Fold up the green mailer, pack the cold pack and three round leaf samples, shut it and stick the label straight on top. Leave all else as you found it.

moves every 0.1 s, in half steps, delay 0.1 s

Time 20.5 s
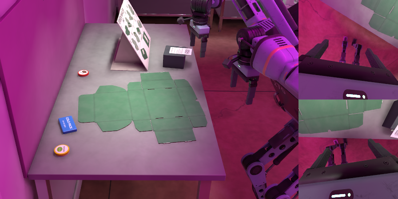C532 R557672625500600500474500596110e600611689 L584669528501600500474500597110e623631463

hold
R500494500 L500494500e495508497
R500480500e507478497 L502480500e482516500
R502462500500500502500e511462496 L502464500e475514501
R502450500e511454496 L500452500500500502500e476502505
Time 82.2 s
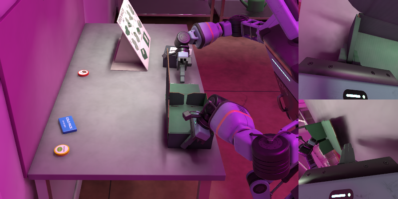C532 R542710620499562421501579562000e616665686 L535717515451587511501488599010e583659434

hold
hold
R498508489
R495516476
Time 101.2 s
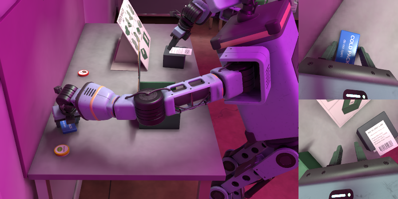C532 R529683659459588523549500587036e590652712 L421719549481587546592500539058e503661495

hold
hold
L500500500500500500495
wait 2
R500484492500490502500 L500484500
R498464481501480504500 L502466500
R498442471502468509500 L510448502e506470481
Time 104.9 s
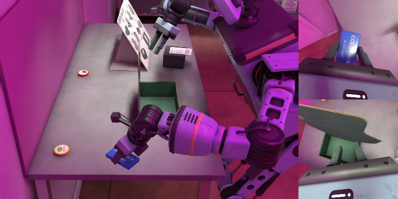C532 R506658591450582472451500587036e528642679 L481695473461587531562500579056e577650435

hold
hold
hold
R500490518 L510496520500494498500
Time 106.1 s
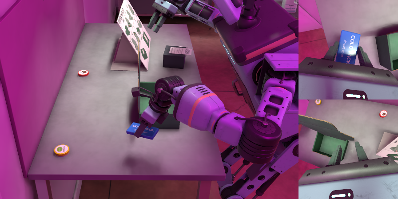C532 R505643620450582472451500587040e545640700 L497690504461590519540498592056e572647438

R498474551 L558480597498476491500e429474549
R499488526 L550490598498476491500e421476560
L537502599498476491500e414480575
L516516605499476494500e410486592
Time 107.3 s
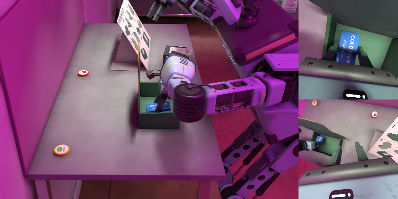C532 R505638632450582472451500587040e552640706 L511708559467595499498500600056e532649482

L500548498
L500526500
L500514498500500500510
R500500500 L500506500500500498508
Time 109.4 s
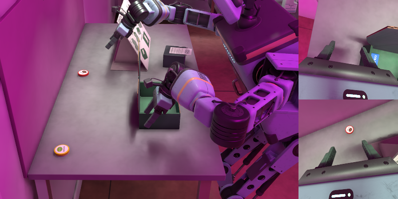C532 R456673644436576511514498599078e538654693 L501693521449586500499499600075e558644447

R405570526501538506500 L396506457500500508504
R407568526501538506500 L387510471501500506500e469506522
R414564522503536507500 L389510476501498506506e464502527
R429554516503528507500 L387510484500498508500e456506536
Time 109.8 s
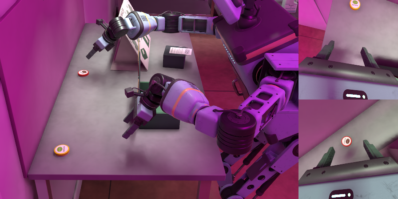C532 R432690650439573531544499590085e528661678 L479694507442582501499499600079e559647446

R447536512501522506500 L383510493500500510500e448510547
R470524508499514504500 L381518503498500510500e442516558
R487506504 L378516510498500512500e437516571
L380516517500498512500e437518579
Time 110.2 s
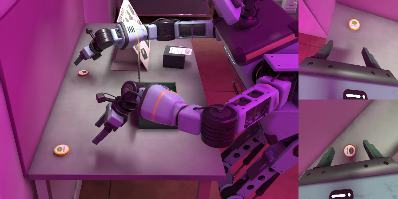C532 R420699652443571542559500581085e522663663 L453697504437578500499499600085e548649456

L384516518500498512500e440520588
L401518515500500510500
L422510513500500508500
L455506509
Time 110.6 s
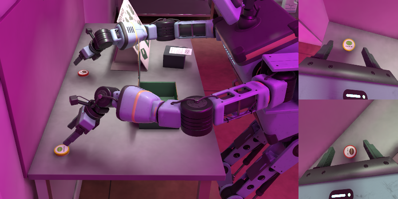C532 R420699653443571542559500580085e522663663 L431700506432573499498500600085e536653473

L484502507
L497500504500500502500
L499500504
hold
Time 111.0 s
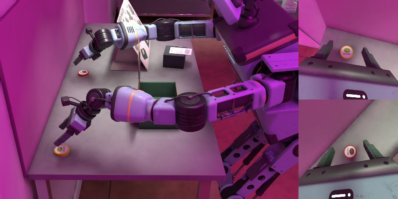C532 R420699653443571542559500581085e522663663 L423701507430571499498500600085e533655479

L497510504
L497526504
L495544503
L493558503500500500492
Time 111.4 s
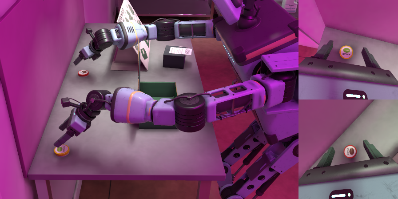C532 R420699653443571542559500581085e522663663 L422703507429571499498500600085e533656480

L495560503
L498552502500500500487
L498534500
L500518500
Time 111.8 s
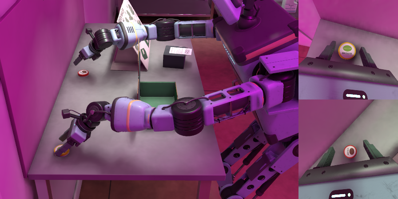C532 R420699653443571542559500581085e522663663 L421716508429571499498500600070e532663484

L500508500
hold
hold
L500500502500500500481
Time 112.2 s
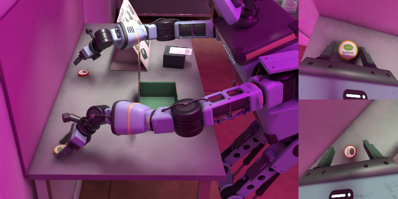C532 R420699653443571542559500581085e522663663 L421719508429571499498500600070e532664485

hold
L500500500
hold
hold
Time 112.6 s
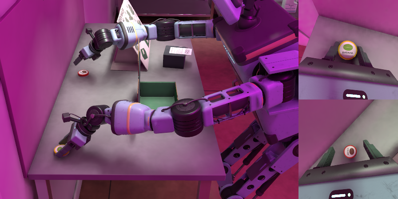C532 R420699653443571542559500581085e522663663 L421719508429571499498500600054e532664485

L500500500500500500496
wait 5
L500500502
hold
hold
hold
L500480500e499482496
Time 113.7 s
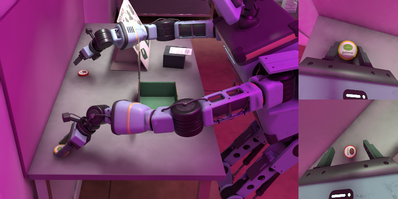C532 R420699653443571542559500581085e522663663 L421719508429571499498500600054e532664485

L504460499
L527446499
L553450500
L576458499500500498500
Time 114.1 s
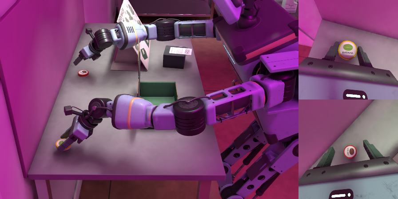C532 R420699653443571542559500581085e522663663 L425710509429571499498500600054e533660481

L594474500e545476417
L604480500502500498500e551480418
L614482500503500496500e556484424
L620480502503500496500e559486430
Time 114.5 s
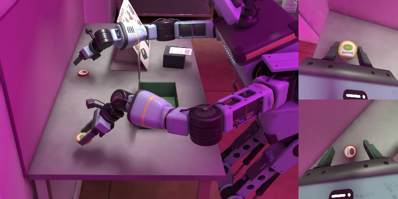C532 R420699653443571542559500581085e522663663 L443705508430571499498499600054e543654463

L622476502e560486436
L622482500501500496500e560490443
L622480500e559490451
L618478511501500496500e548488463
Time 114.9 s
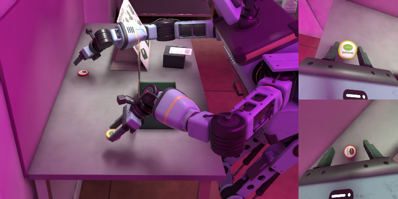C532 R420699653443571542559500581085e522663663 L473699508431573500498498600054e556652449

L611480524502500492500e531488478
L601474547500500490500e502484498
L588470571496500487500e464478525
L573474592495500487500e433474552
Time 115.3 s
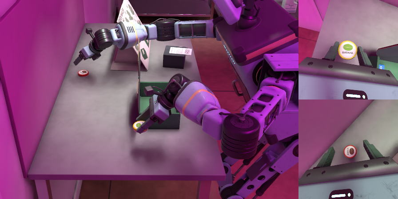C532 R420699653443571542559500580085e522663663 L496694515435576500498498600054e563649443

R500502500 L557484603496500487500e415482577
L536494613498500489500e408488594
L521506620500502492500e411496609
L510508624501502494500e422500615
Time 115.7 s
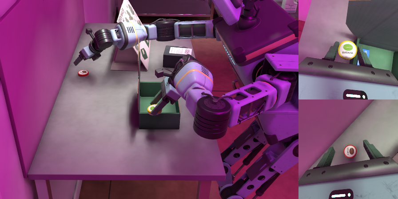C532 R420699653443571542559500580085e522663663 L507691538442582498498501600054e546645459

L510510624503500495500e435502622
L510512622501500494500e447504624
L508512622501502496500e459506622
L507530597501502496500e475518597
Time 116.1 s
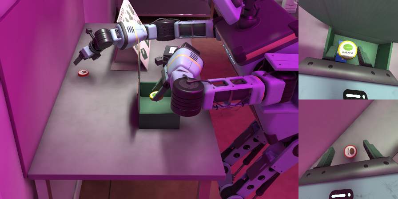C532 R420699653443571542559500581085e522663663 L509693565446584498498501600054e531645485

L506554562e487532563
L502576529502500498500e496546532
L500586510e500550510
L500578502e502544502
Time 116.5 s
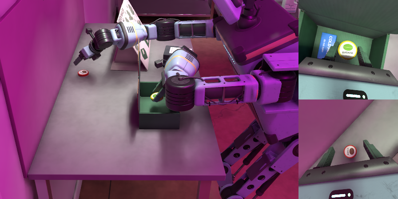C532 R420699653443571542559500581085e522663663 L510706577447585499498500600054e527651501

L498558498e504532503
L500538498
L500520498500500500510
L500510500
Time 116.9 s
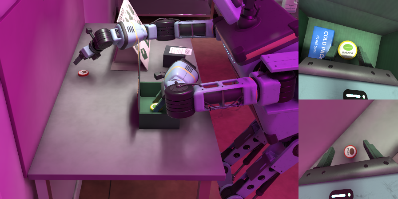C532 R420699653443571542559500580085e522663663 L510717577447585499498500600056e527659502

hold
hold
L500496500
L500474500
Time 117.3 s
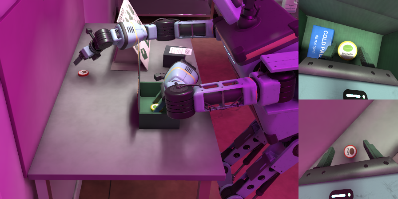C532 R420699653443571542559500581085e522663663 L510718577447585499498500600064e528660502

L500448498
L500420498e496452497
L501404494e498440491
L504416468502502498500
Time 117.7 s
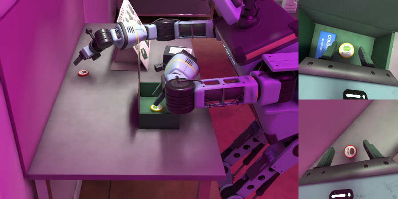C532 R420699653443571542559500581085e522663663 L510705577447585499498500600064e527654501

L507440436505502495495
L508466408505502493500
L509478396507504493495e543494376
L509484392507504493500e558492373
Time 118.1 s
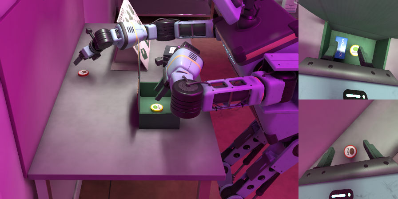C532 R420699653443571542559500581085e522663663 L511693562450587504500496600054e530647486

L510482390507504493494
L510482390507504493500
L510486388508504491492
L510484388508504491500
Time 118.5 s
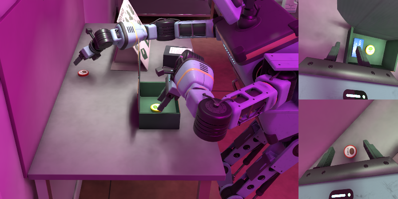C532 R420699653443571542559500581085e522663663 L513689538455589511503490599041e546647458

L512484390507504493500e615494413
L512484390505504493500
L511482394506504491500
L507486412505502493500
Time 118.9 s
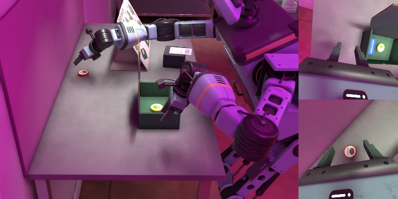C532 R420699653443571542559500581085e522663663 L516686514460590517506484598040e571647438

L504492438505502497500
L502494468
L502498490
hold
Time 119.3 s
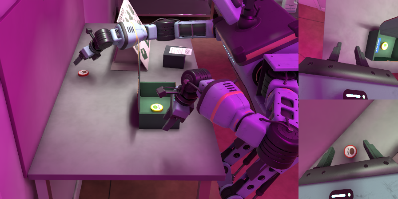C532 R420699653443571542559500581085e522663663 L517684502463590521507480598040e586647432

hold
R498516500
R496532501
R493550503
R491558502500500500493
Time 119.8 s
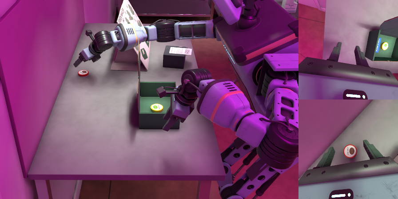C532 R420701653443571542559500581085e522665662 L517684502463590521507481598040e586647432

R494556501
R498546502500500500489
R500530500
R500516500
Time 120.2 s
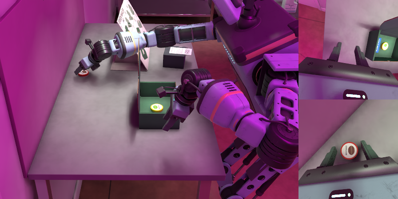C532 R418714653443571542559500580070e522670658 L517684502463590520507481598040e586647432

hold
hold
R500500500500500500481
hold
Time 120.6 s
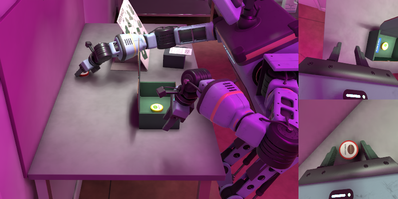C532 R418716653443571542559500580070e522671657 L517684502463590520507481598040e586647432

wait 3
R500500500500500500496
hold
hold
R500482500e498486508
R502462500500498500500e499478516
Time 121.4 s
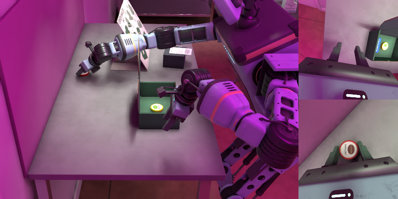C532 R418716653443571542559500580054e522671657 L517684502463590520507481598040e586647432

R515444497498494498500e507478538
R533438490496490497500e515480560
R554442484495482495500
R573448480494476491500
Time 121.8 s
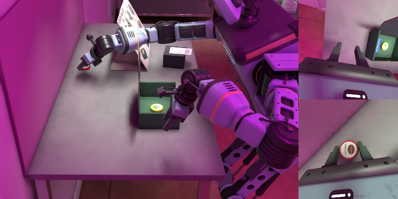C532 R420707652442571540557500582054e523666666 L517684502463590521507481598040e586647432

R585450474493470484500
R590448469492464478500
R593444464491460474500e528466555
R593442462490462469500
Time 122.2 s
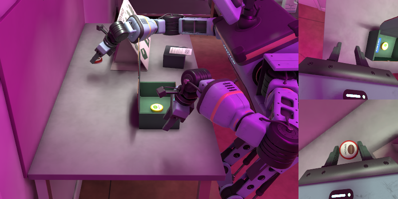C532 R439694647443579522536500593054e531663683 L517684502463590521507480598040e586647432

R593442464493464466500
R593440462495466462500
R580448467496472469500
R562460474497478475500
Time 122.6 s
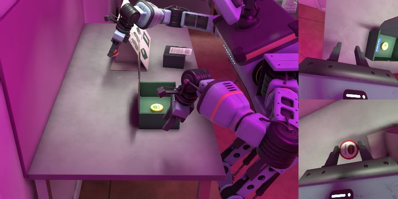C532 R460682640460591505510499600054e534656689 L517684502463590521507481598040e586647432

R537478487497488483500
R513490495
hold
R500500498500498500500
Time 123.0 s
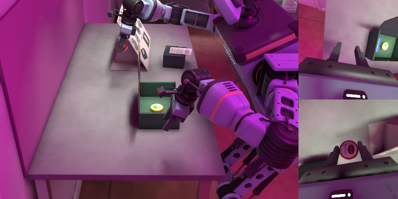C532 R469676636471596500499500600054e534653689 L517684502463590521507481598040e586647432

hold
R500500500
B495500500
B482501500
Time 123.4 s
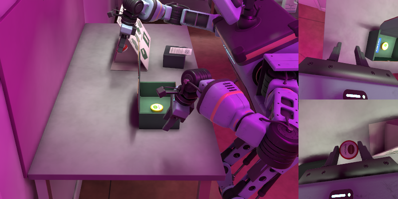C532 R469676636471596500498500600054e534653689 L517684502463590520507481598040e586647432

B467503500
L510496500500500500500 B454504500
B446505501
B444505501
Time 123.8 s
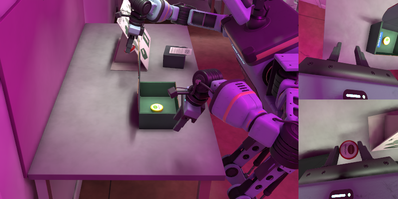C532 R481676636471596500498500600054e547653689 L529684502463591521507481598040e598647432

B445505501
B453504500
B465503500
B480501500
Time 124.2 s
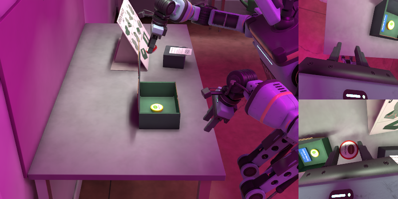C532 R506675635471596500498500600054e570653688 L554684502463591520506481598040e622647432

hold
hold
hold
hold
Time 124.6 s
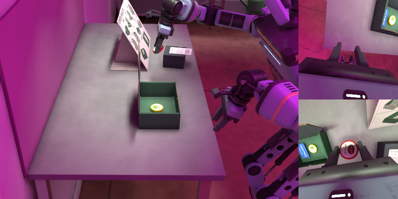C532 R510676636471596500498500600054e575653688 L558684502463591520506481598040e628647432

hold
hold
hold
R503510476
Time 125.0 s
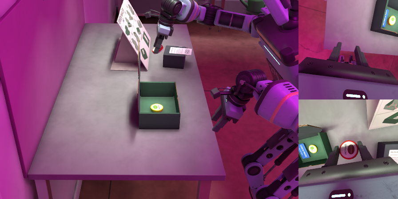C532 R510676636471596500498500600054e575653688 L558684502463591520506481598040e627647432

R511518447
R516530418
R518538398
R520542388
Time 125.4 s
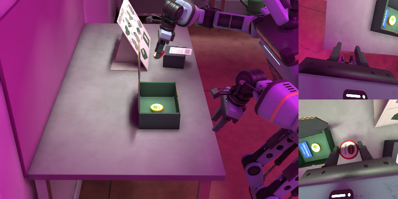C532 R512679625471596500498500600054e572655683 L558684502463591520506481598040e627647432

R522542388e467516432
R522544388e469516429
R521544396e474520427
R515560424e486530448
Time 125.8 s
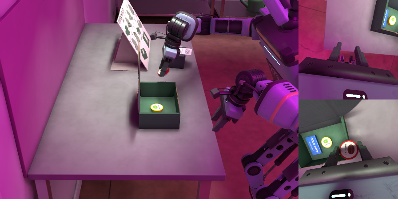C532 R517689601471596500498499600054e564659668 L558684502463591520506481598040e627647432

R509578455e499538473
R503586484
R500586498
R502572502
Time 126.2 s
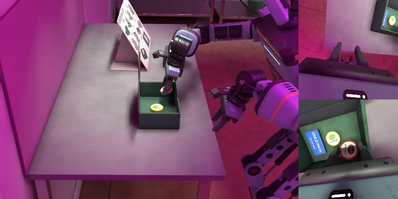C532 R519704589471596500498500600054e563667661 L558684502463591520506481598040e627647432

R502548500
R500528500
R500516502500500500510
R500510502500500498509
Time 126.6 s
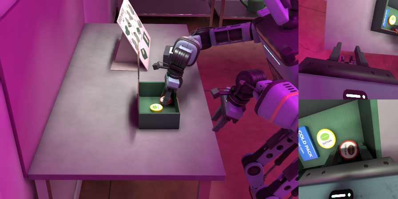C532 R519716589470595499498500600054e565673661 L558684502463591520506481598040e627647432

hold
hold
hold
hold
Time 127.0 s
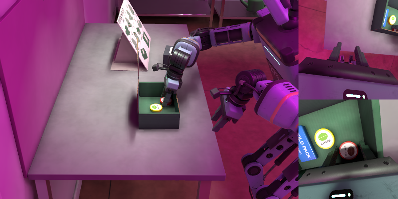C532 R519717589471596499498500600063e565674661 L558684502463591520506481598040e627647432

hold
R500474500
R500446500
R500416500e488456500
R501402506e487446504
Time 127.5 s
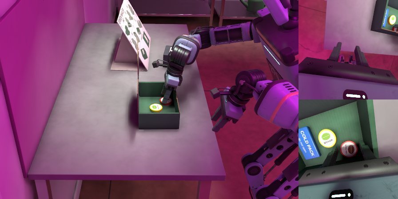C532 R519711590471596499498500600063e564671661 L558684502463591520506481598040e627647432

R507416536500498500500
R515448570500496500505
R519470598500496500500
R523484611500494500500
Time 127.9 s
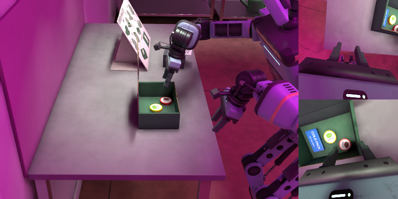C532 R521694597471596499497500600064e565663668 L558684502463591521506480598040e627647432

R522490615500494498500
R522490615500496498505e564486596
R522488613500496500500
R524488613500494500500
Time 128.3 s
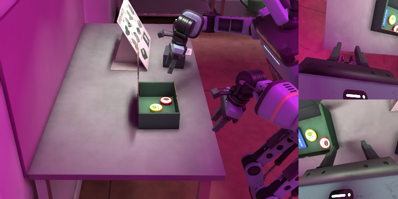C532 R525691622471596498493500600073e577661689 L558684502463591521506480598040e627647432

R524490615
R524490613500496500506
R524490613500496498500
R526490615502496498500
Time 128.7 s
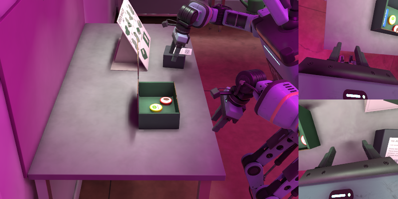C532 R531689647471596496489500599079e595658706 L558684502463591521506480598040e627647432

R526490613502496500500
R526490615502496500506
R524492613
R524496613500496500500
